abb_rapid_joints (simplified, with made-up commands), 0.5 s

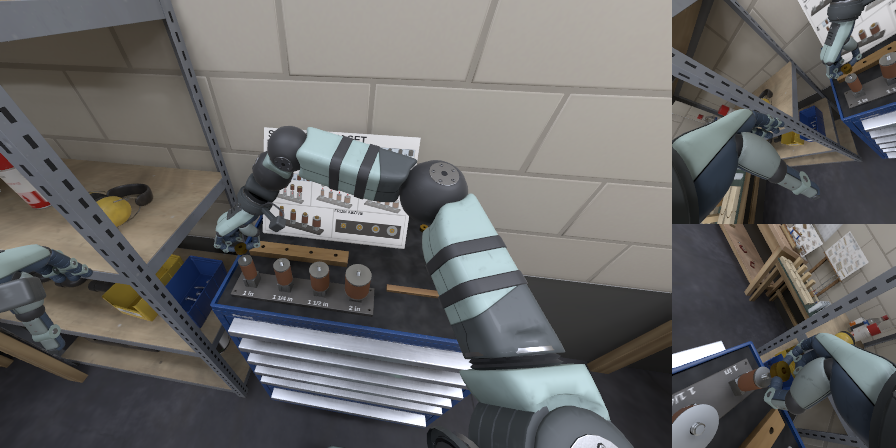R joints 109 18 85 73 58 -28 -99, 543 12 133, -1 0 -100, 21 98 0, 11, tips 14 22 91, 14 55 92, 5 38 53, -8 36 47. L joints 169 45 60 126 73 -23 -12, 399 199 272, 1 -1 -100, -100 0 -1, 81, tips 13 10 103, 18 -89 104, 3 -89 105, -11 -90 102. Torso joints 770. Base. Camera 131 -32 549, 67 -29 -68, -39 -92 0
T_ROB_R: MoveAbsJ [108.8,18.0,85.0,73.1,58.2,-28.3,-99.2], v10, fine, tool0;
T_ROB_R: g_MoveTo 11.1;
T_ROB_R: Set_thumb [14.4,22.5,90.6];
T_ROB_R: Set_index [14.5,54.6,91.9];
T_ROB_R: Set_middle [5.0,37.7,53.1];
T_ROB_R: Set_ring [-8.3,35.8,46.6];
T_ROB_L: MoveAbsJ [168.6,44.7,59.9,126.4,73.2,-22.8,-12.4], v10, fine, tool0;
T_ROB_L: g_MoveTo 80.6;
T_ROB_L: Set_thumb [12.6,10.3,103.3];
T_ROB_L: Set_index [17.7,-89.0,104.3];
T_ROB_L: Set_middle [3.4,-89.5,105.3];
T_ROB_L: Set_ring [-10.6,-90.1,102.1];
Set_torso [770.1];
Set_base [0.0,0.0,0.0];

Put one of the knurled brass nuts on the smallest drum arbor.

T_ROB_R: MoveAbsJ [106.5,18.0,86.4,72.9,58.7,-26.3,-100.5], v30, fine, tool0;
T_ROB_R: g_MoveTo 0.0;
T_ROB_R: Set_thumb [14.5,29.1,87.9];
T_ROB_R: Set_index [15.8,45.7,88.0];
T_ROB_R: Set_ring [-8.3,35.9,46.5];
T_ROB_L: MoveAbsJ [168.7,44.7,60.0,126.3,73.3,-22.9,-12.4], v10, fine, tool0;
Set_base [0.0,-0.1,0.0];
